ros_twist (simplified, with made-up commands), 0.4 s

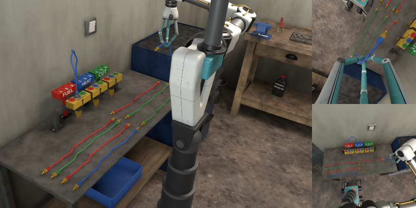R 371 -527 338, 0 0 -100, 100 -1 0, 0, tips 0 -3 201, 3 4 201, -5 3 201. Base. Camera -289 876 929, 38 -76 -53, -87 -49 8

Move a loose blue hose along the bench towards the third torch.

twist: {linear: {x: 0.004, y: 0.103, z: -0.096}, angular: {x: 0.00, y: 0.00, z: 0.00}}
gripper: {position: 0.017}
thumb: {thumb_x: 0.000, thumb_y: 0.000, thumb_z: 0.000}
index: {index_x: 0.000, index_y: 0.000, index_z: 0.000}
middle: {middle_x: 0.000, middle_y: 0.000, middle_z: 0.000}
cmd_vel: {linear: {x: 0.000, y: 0.000}, angular: {z: 0.000}}
